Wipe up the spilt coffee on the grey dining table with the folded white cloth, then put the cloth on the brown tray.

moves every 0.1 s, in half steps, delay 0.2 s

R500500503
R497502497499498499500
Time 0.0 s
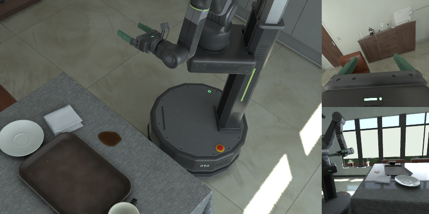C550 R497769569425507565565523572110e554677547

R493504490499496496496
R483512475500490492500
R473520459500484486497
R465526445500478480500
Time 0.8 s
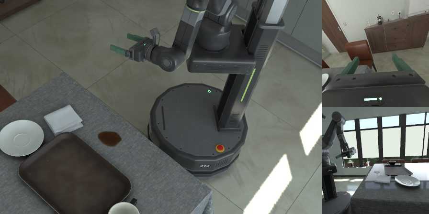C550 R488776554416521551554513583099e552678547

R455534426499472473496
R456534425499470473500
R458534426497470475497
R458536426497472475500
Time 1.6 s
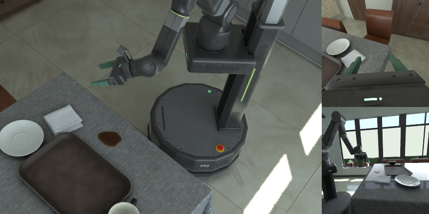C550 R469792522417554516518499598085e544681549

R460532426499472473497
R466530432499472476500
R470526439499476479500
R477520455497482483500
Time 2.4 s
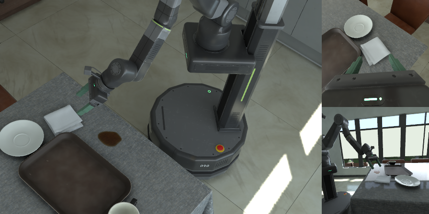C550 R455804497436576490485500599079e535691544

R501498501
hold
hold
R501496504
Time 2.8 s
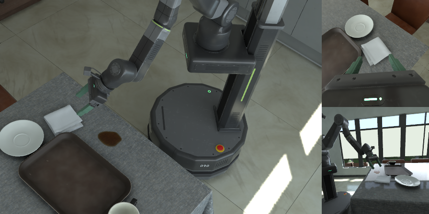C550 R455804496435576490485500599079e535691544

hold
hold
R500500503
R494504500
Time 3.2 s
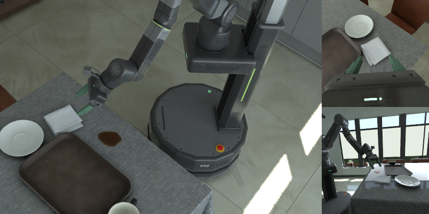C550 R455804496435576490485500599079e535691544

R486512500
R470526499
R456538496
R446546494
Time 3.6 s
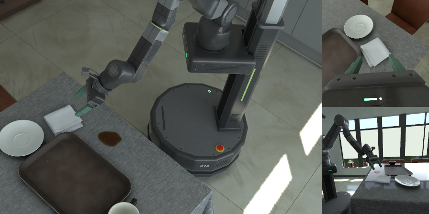C550 R453806496435576490485500599079e534692544

R446550494
R460544497500500500500
R476536499
R489530500
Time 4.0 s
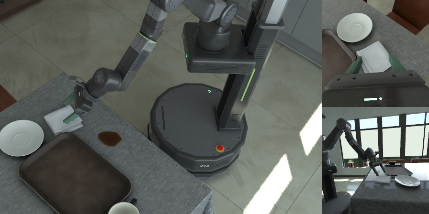C550 R442817495436576490485500599079e525703541

R493530501
R499526501
R501520501
R501512501500500500497
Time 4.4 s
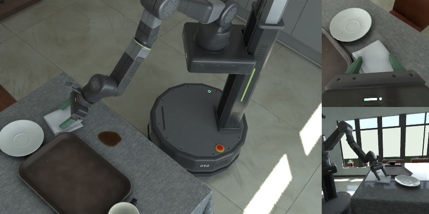C550 R439823494436576490485500599079e521710539

hold
hold
R501510501500498497496
hold
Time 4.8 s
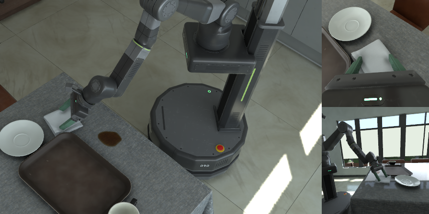C550 R439825494435575490485500599079e520711539

R503510503501500499503
hold
hold
hold
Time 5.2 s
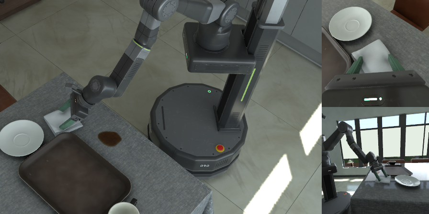C550 R439825494435576490485500599075e520711539

R503510503499500499490
R504508504499500499490
R506508503501500499490
R507508504
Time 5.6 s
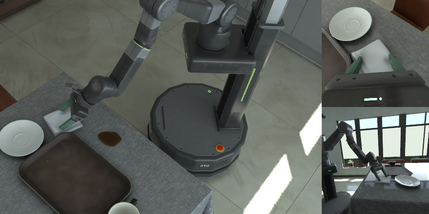C550 R439825494435575490485501599078e520711539

R507508504500500497490
R507508504500500497490
R507508504501500499490
R507508504501500499490
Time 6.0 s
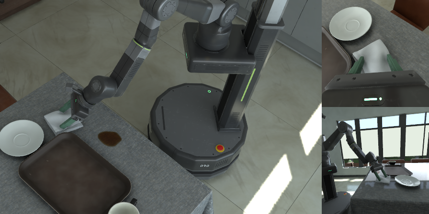C550 R439825494435575490485500599068e520711539

R507508504
R507508504500500497490
R507508504500500497490
R507508504501500499490
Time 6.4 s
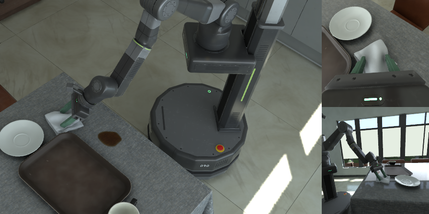C550 R440825494435575490485500599050e521711539

R510508504501500499490
R508508503500500497490
R507506504500500497490
R504506504501500499490
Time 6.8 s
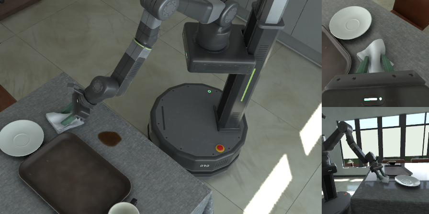C550 R440825494435575490485500599039e521711539

R504506504501500499490
R503506503500500497490
R503506503500500497490
R503506503500500500494
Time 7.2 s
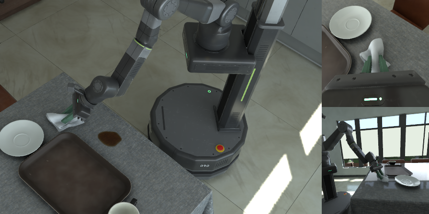C550 R441825494435576490485500599013e521710539

R504506504500500500494
R504506504501500499495
R503506503501500499495
R503506503501500499495
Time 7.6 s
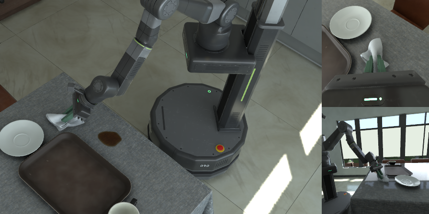C550 R441825495435575490485500599011e521710539

hold
hold
R506496503
R508484503
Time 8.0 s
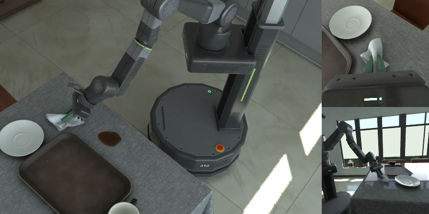C550 R441825494435576490485500599011e521710539

R510462501
R516442499
R527436496
R541440493500498500500
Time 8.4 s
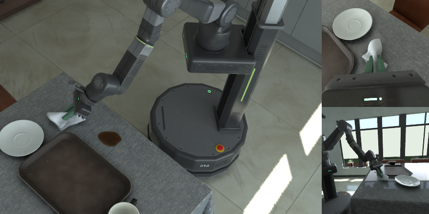C550 R442819494436576490485500599011e523707540

R561452487500490500500
R578470482500482497500
R591490477500478497500
R592504476500478497500
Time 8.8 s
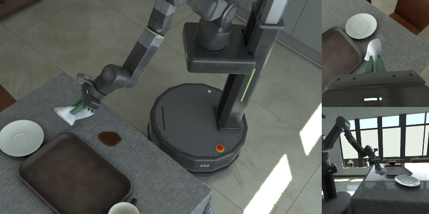C550 R452808492436576487480500598011e531697542

R585510477501480499500
R571510483500484497500
R551506489499488499500
R531502494499492499500
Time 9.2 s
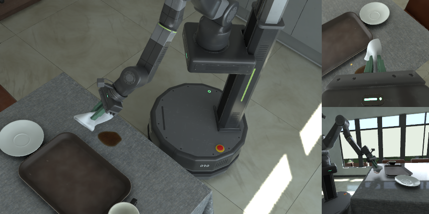C550 R471809487440577479466499594011e538691542

R514502497
hold
R501498501
hold
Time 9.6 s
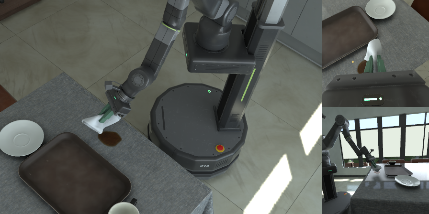C550 R476810485442578476462501592010e540690542

hold
hold
R501510501
R501522501
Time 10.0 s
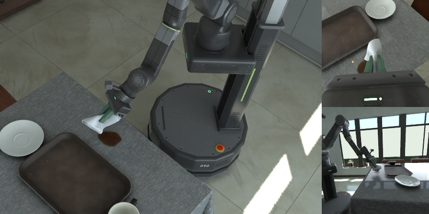C550 R476810485442578476462501592010e540690542

R500538503
R500546503500498500500
R501550501
R507546501
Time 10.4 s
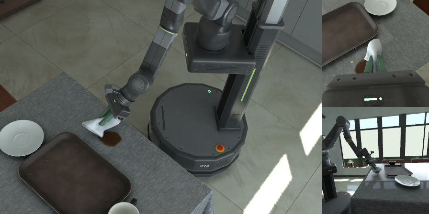C550 R476816486442578476462500593010e537693540

R523532508
R537514514
R552506507
R561506493
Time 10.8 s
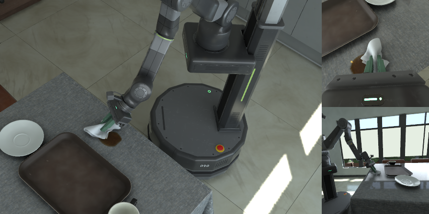C550 R478824486441577475462500592010e533699538

R558504473
R547504459
R527504448
R506504443
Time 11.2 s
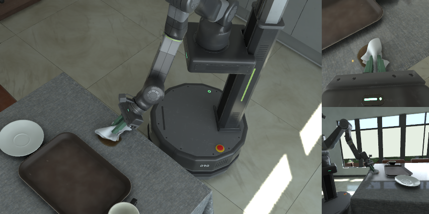C550 R490824483441577475462500592010e539697534

R479504450
R458504463
R443504489
R442504513
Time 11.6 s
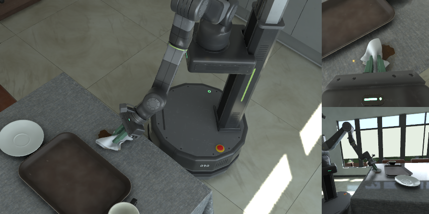C550 R490824473442577476462500592010e544701528

R452504537
R467504552
R494504557
R521504552
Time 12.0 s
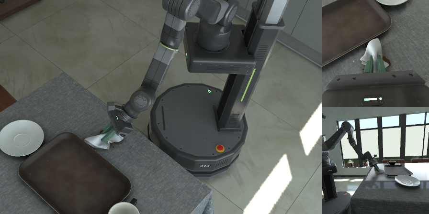C550 R479825474442577475461501592011e538702531

R544504530
R554504503
R547504476
R527504459
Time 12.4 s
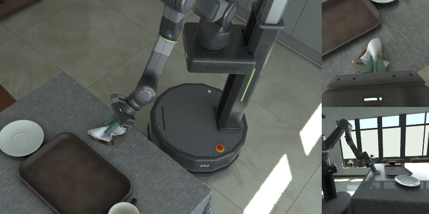C550 R483825483441577475462501592010e536699535

R497502460
R472502472
R459504501
R460502528
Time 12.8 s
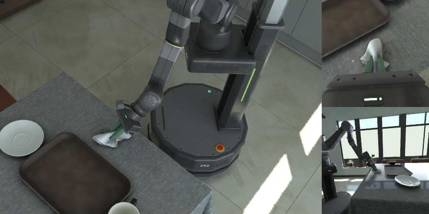C550 R486824476442577476462500592010e541700531

R484502544
R514504545
R538504527
R552504501
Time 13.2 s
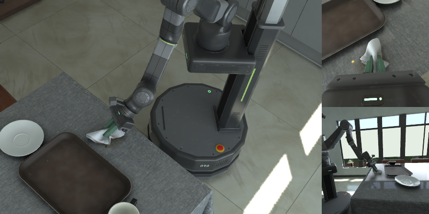C550 R481824480442577475461501592011e536700534

R550504473
R535504456
R510502448
R484502448
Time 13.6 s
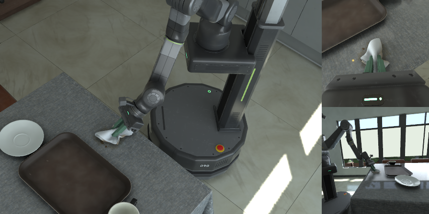C550 R490825479441577476462500592010e540698532

R462504462
R446502483
R441502506
R442504527
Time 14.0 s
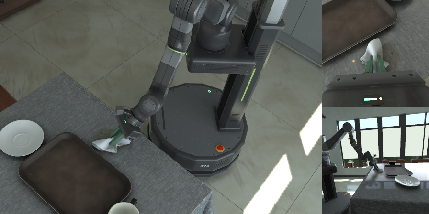C550 R486825470442578475461500592010e543702528

R455502545
R470502558
R493504564
R513504561
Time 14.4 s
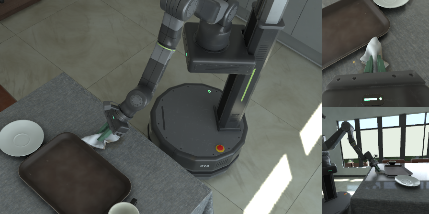C550 R475824476442577475461501592011e536703531

R534504551
R551504537
R561504516
R564504496
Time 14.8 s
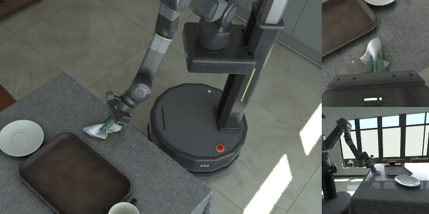C550 R479825487441577475462501592011e532699538

R559504475
R551502460
R534502449
R517504443
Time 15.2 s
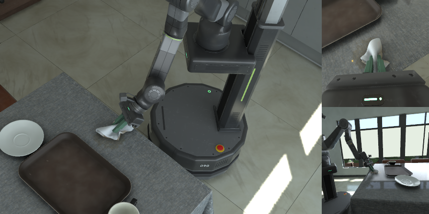C550 R490825484441577475462500592010e539697535

R496502442
R476502448
R456504462
R443502480
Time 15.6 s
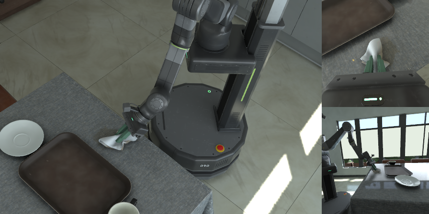C550 R492824473442578476462500592010e545700528

R439500501
R446494514
R463476517
R480454508
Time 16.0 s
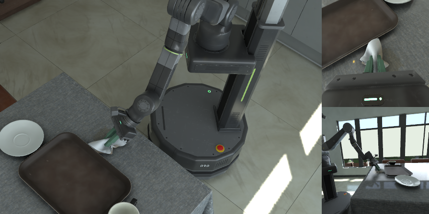C550 R483824469442578475461501592011e542704527

R492432503
R489422497
R469432489
R445448479
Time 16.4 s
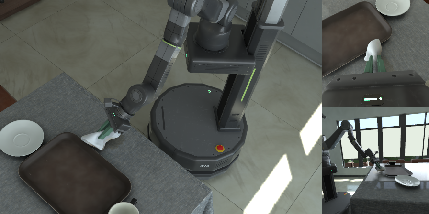C550 R477814471442578475461501592010e542698531

R424464469
R411474465
R414482467
R426484472
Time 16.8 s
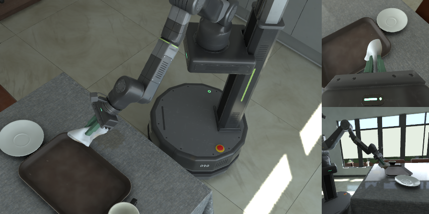C550 R463804465442578475461501592010e543697532

R449488480
R469492489
R486494497
hold
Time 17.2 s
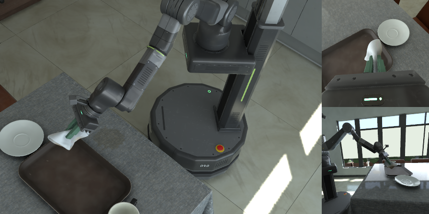C550 R449802460442578475461500592011e537705529

R501496501
hold
hold
hold
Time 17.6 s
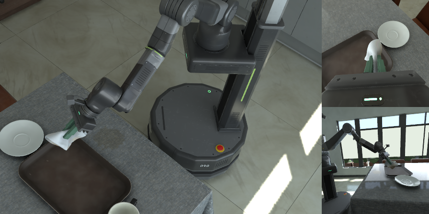C550 R448801459442578475462500592011e536707529

hold
hold
R504498493500496500500
R507498482500490503500
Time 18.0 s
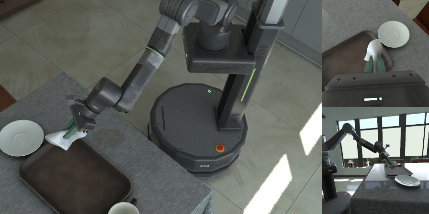C550 R448801459442578475462500592011e536707529

R514496463499482504500
R521496445497476503500
R525496429497470503500
R528498421496464504500
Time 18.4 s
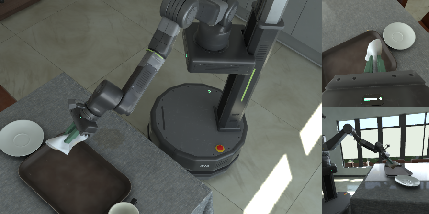C550 R450801453443577470453500588010e537708528

R527500428496466504500
R523508443497470503500
R518524459497480503500
R513542473499488501500
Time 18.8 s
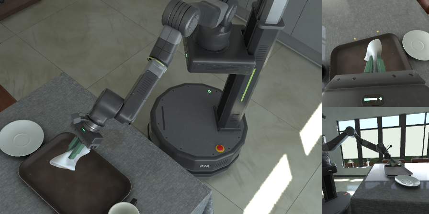C550 R455802437450575456434500575010e539713523

R507558487
R503564497
R501558501
R503548503
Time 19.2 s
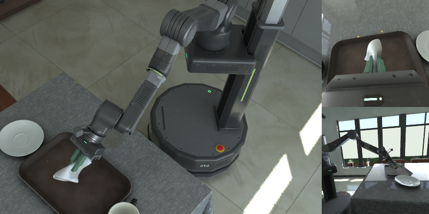C550 R457812432453574452429500570010e538720519

R503536503
R503526503
R503514503
hold
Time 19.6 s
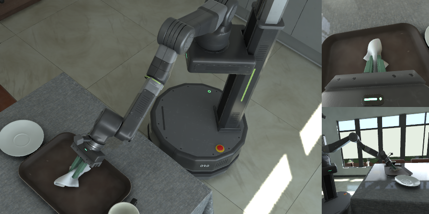C550 R457822432453574452429500570010e537728517

hold
R501504501500500500517
R501504501500500500536
R501504501
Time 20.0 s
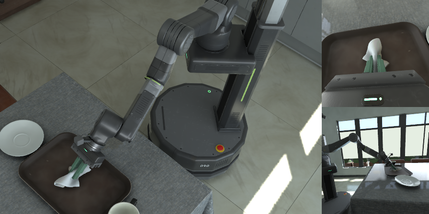C550 R457823432452573451429500570010e536729517

R500502500501498499540
R500498500500500500521
R499498501500500500516
hold
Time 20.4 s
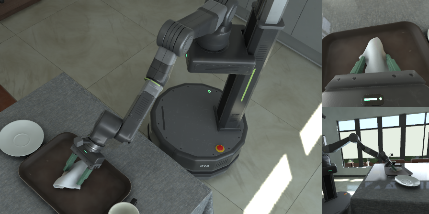C550 R457824431453574452429500570064e536730517

R499496501
R500496500
R500494500
R501486501
